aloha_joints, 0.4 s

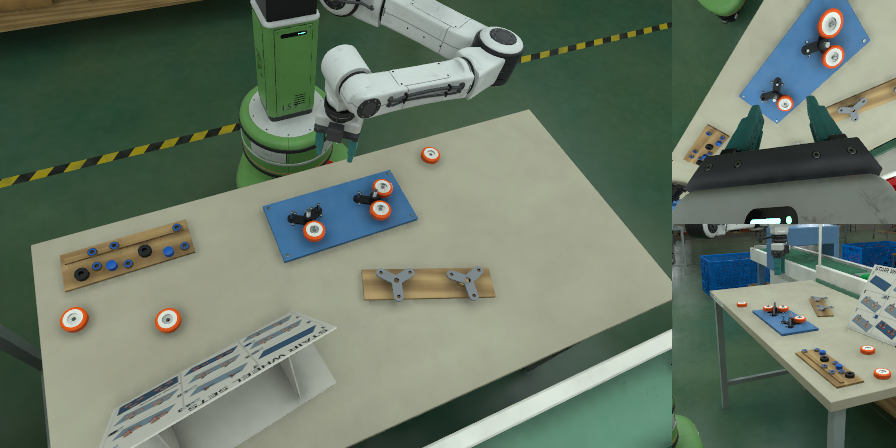R joints -37 89 85 126 -92 -95 -52, 627 -133 243, 0 0 -100, 60 80 0, 61. Torso joints 461. Base. Camera 1232 -459 1041, -45 27 -85, 39 92 8
[-0.652, 1.554, 1.483, 2.202, -1.612, -1.651, -0.904, 0.65, 0.461, 0.000, 0.000, 0.000]

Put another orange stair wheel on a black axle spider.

[-0.651, 1.555, 1.482, 2.202, -1.613, -1.652, -0.905, 0.65, 0.461, -0.001, -0.113, 0.002]
